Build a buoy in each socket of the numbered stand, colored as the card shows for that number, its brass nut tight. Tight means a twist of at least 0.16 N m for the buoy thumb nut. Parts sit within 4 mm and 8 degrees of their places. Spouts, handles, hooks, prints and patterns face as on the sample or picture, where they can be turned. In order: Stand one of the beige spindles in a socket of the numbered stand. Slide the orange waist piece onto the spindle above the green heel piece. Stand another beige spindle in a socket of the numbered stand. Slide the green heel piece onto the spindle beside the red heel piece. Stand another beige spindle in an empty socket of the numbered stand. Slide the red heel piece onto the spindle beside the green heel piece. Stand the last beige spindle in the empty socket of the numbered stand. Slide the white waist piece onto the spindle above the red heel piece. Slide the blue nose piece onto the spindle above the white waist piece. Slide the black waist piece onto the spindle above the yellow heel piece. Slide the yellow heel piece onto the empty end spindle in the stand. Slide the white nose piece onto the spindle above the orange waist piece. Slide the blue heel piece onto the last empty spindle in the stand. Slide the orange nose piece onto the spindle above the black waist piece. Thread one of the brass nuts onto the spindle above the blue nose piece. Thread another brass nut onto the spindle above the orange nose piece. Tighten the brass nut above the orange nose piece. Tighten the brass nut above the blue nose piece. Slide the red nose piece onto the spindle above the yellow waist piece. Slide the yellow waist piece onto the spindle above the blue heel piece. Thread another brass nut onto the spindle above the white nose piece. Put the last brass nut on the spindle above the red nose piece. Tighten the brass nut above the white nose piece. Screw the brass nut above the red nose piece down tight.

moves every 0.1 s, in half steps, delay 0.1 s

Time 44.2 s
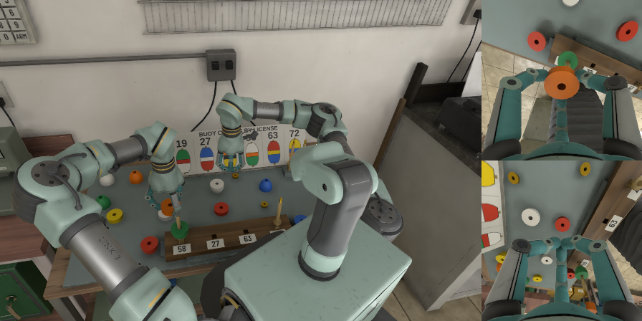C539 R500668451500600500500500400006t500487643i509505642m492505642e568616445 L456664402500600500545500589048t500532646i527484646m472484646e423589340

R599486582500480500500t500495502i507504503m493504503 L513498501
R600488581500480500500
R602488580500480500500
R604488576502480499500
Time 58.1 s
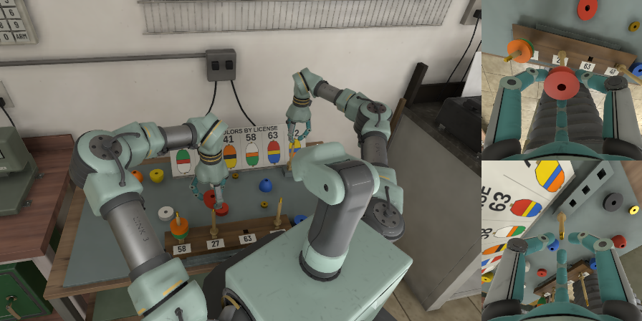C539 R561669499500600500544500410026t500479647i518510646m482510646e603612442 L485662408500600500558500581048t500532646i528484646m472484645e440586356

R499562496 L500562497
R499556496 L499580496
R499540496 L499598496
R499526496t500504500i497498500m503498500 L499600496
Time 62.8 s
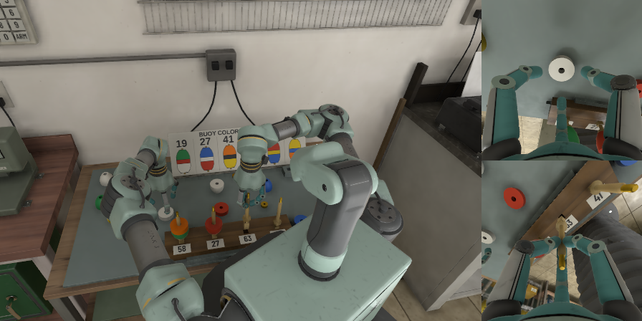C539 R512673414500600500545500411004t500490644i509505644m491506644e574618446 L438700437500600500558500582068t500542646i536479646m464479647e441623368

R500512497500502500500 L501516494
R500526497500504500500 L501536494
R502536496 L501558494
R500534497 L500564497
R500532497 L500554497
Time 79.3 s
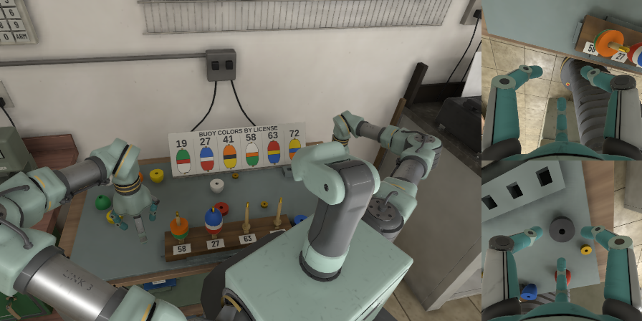C539 R601701483500600500579500438068t500458647i537521646m463521646e638628424 L438663380500600500556500583069t500542646i537479646m463479646e411588317

R498560497
R498552497
R498536497t500505500i497498501m504498501
R500516497t500511500i490495501m510495501
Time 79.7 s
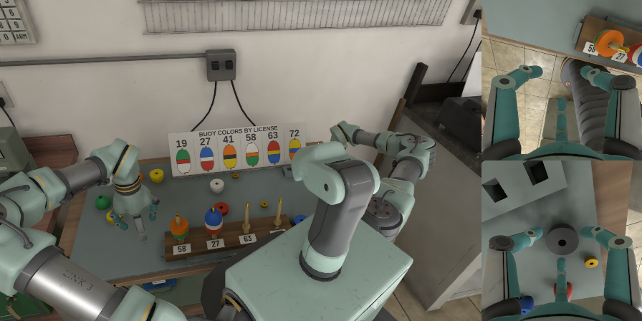C539 R601712483501600500579499438068t500458647i537521646m463521646e636630425 L438663380500600500556500583069t500542646i537479646m463479646e411588317

R500502497501498502500t500509498i489494498m511494498
R500496497t500503500i498499500m503499500
Rt500503499i497498499m504498499
R500496497500500500500t500515496i482490494m518490494
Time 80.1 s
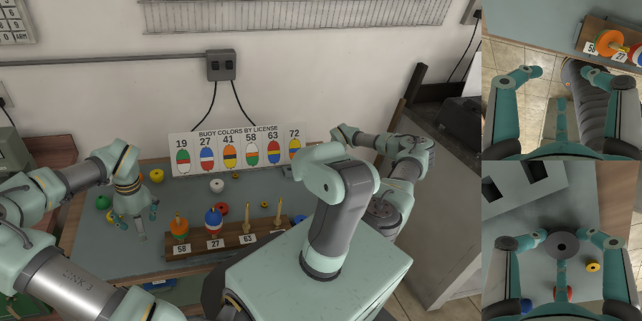C539 R601713483500600500579500439053t500466646i530517646m470517647e636631426 L438663380500600500556500583069t500542646i537479646m463479646e411588317

R499492498t500527489i468482483m532481483
R495474496t500531485i462479477m538478476
R487452492t500528488i466481481m534480480
R465428478t500524490i469482484m531482483e502478499 Le502502506
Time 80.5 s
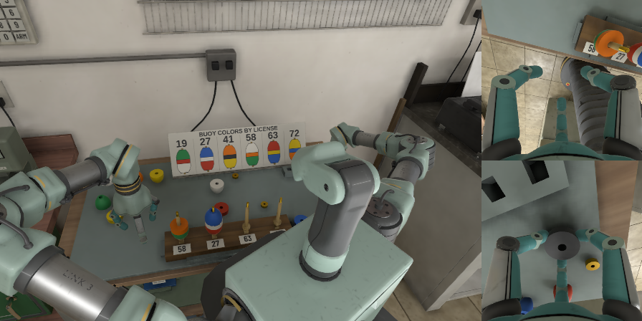C539 R600711483500600500579500439048t500469646i528516646m472517646e636630426 L438663380500600500556500583069t500542646i537479646m463479646e411588317

R440414466t500522491i471483486m529482485
R416410456t500521492i472484487m527483486
R405416451i473485487
R397424447t500520493m526484487
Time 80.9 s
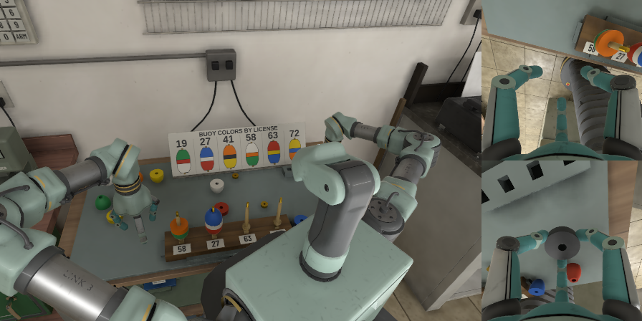C539 R590697477500600500579500439048t500469646i528516646m472517646e637627425 L438663380500600500556500583069t500542646i537479646m463479646e411588317

R393428445i474485488
R392432443m525484487
R392434443
R392436443t500519493i475486489m524485489
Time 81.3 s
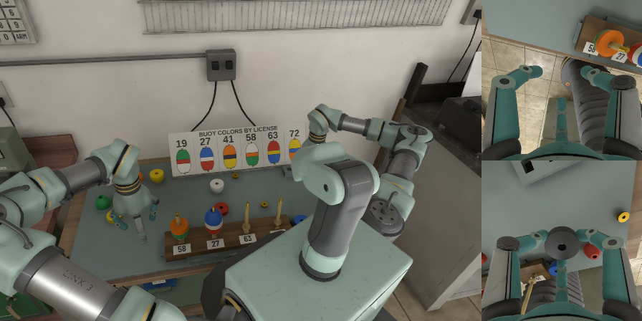C539 R571685468500600500579500439048t500468646i528516646m472516646e632623429 L438663380500600500556500583069t500542646i537479646m463479646e411588317

R392438443i475487489e428464540
R391438442i476487489 Le502498503
R391440442
R391442442
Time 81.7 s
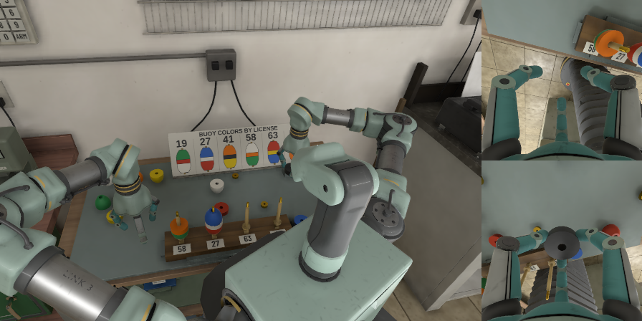C539 R551674458500600500579500439048t500468646i528516646m472516646e620618436 L438663380500600500556500583069t500542646i537479646m463479646e411588317

R396446446
R412454454
R433464464
R457476476
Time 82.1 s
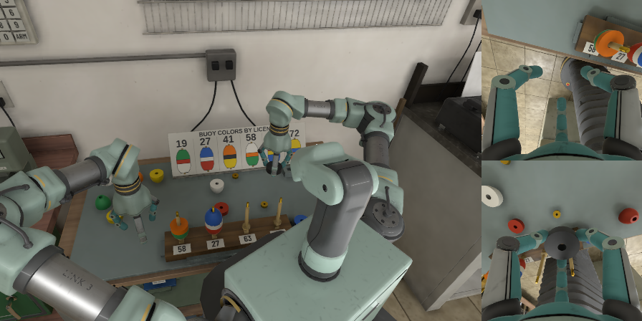C539 R534666449500600500579500439048t500468646i528516646m472516646e605612441 L438663380500600500556500583069t500542646i537479646m463479646e411588317

R475484486
R490490492
hold
hold
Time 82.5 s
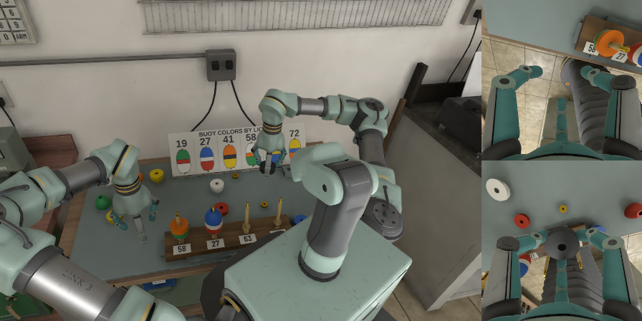C539 R529663447500600500579500439048t500468646i528516646m472516646e599610442 L438663380500600500556500583069t500542646i537479646m463479646e411588317

hold
hold
hold
R502500499
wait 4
B500502496
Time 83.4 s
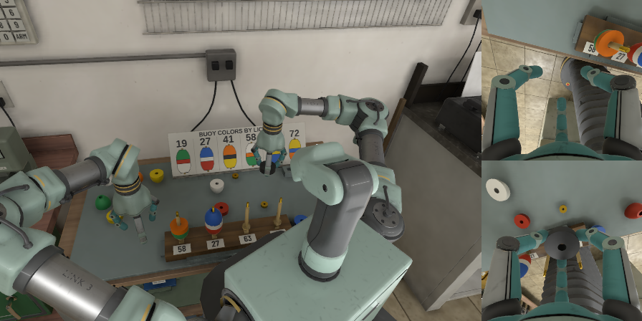C539 R529663447500600500579500439048t500468646i528516646m472516646e599610442 L438663380500600500556500583069t500542646i537479646m463479646e411588317

B499505488
B498510478
B498514469
B498519461
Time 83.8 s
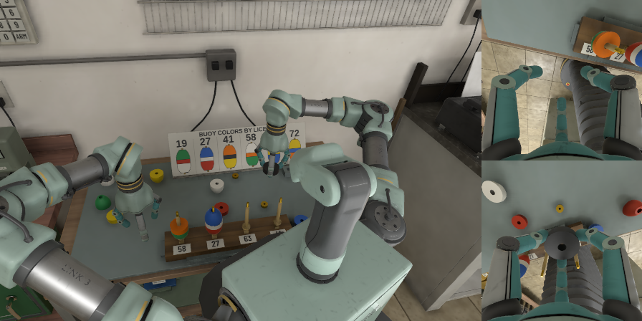C539 R533664446500600500577500436048t500468646i528516646m472516646e602610439 L439663383500600500560500580069t500542646i537479646m463479646e410588319

B497522453
B496526445
B496529438
B497532432
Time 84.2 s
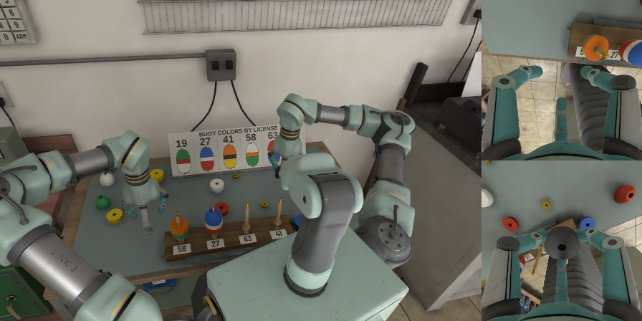C539 R544663439500600500567500426048t500468646i528516646m472516646e611610425 L442663389500600500570500571069t500542646i537479646m463479646e406588329

B497534426
B497537421
B496539417
B496540414
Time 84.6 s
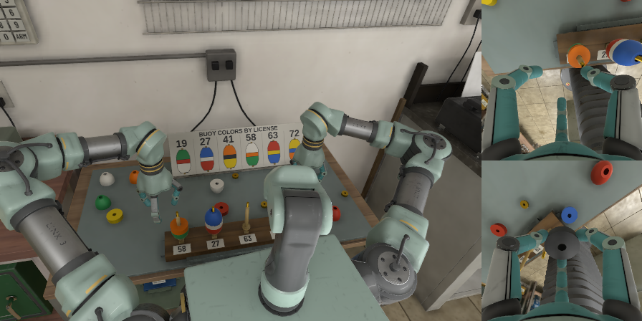C539 R559664426500600500550500414048t500468646i528516646m472516646e621610399 L449663399500600500583500555069t500542646i537479646m463479646e401588348

B496541412
B496542410
B496542410
B496541411
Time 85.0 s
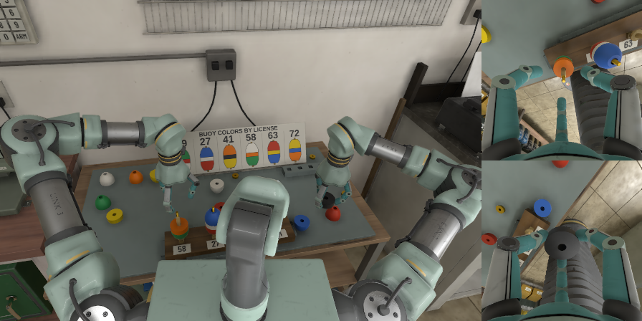C539 R573663407500600500527500404048t500468646i528516646m472516646e626610367 L459663408500600500594500533069t500542646i537479646m463479646e400588370

B496541413
B496540416
B497538419
B497535424
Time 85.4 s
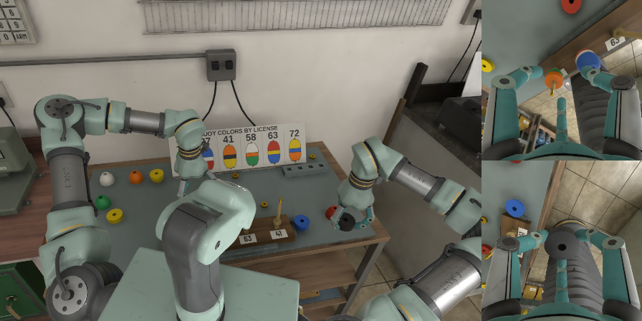C539 R581663387500600500504500400048t500468646i528516646m472516646e623610334 L471663415500600500600500509069t500542646i537479646m463479646e405588392

B497533429
B496530435
Rm523485489 B497527442
B497523450
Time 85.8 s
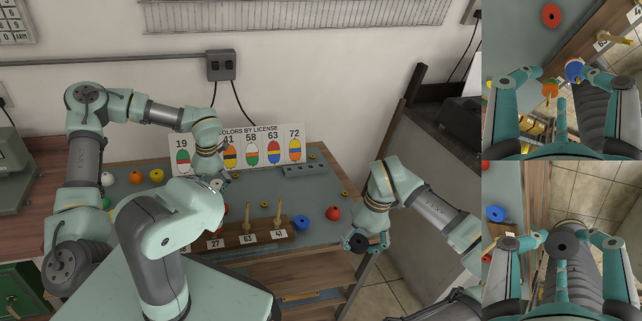C539 R584663369500600500484500401048t500468646i528516646m472516646e615610308 L482663418500600500599500490069t500542646i537479646m463479646e413588409

B498520458
B498516466
B498512475
B498507484
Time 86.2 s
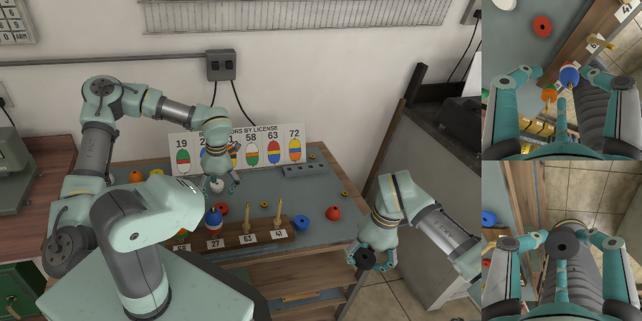C539 R584663358500600500472500404048t500468646i528516646m472516646e606610291 L489663419500600500598500478069t500542646i537479646m463479646e420588420

hold
hold
hold
hold
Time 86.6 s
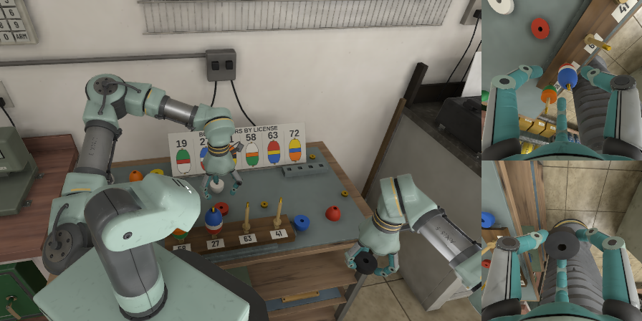C539 R584663357500600500471500404048t500468646i528516646m472516646e605610289 L489663418500600500597500477069t500542646i537479646m463479646e421588420

hold
hold
L484504511500502500500
L468514527500506500500
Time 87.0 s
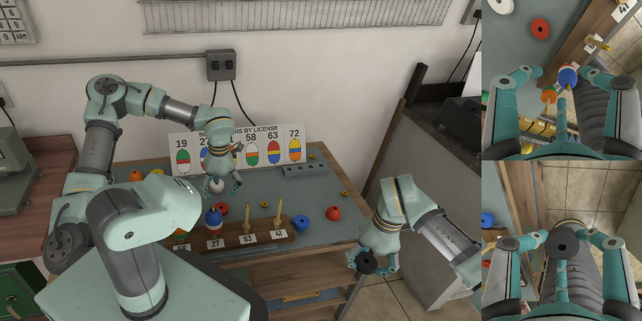C539 R584663357500600500471500404048t500468646i528516646m472516646e605610289 L489663418500600500597500477069t500542646i537479646m463479646e421588420

L445526551500508500500
L428534565500510500500
L416540576500512500500
L411542579500512500500
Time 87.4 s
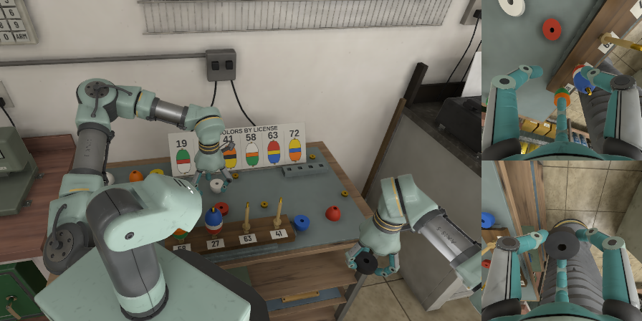C539 R584663357500600500471500404048t500468646i528516646m472516646e605610289 L480668428500600500596500472069t500542646i537479646m463479646e413591421

L410542580500512500500
L412542581502512499500e437548500
L412542581502512499500e444550500
L412544581501512502500e448554499
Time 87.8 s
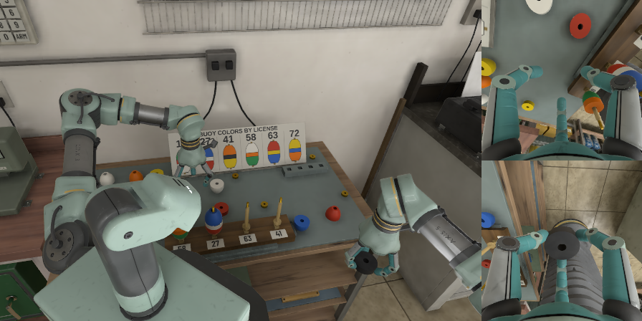C539 R584663357500600500471500404048t500468646i528516646m472516646e605610289 L464676442500600500593500464069t500542646i537479646m463479646e400598421

L411542579501512502500e458552500
L411544579501512502500
L412542581502512499500
L414542579502512499500
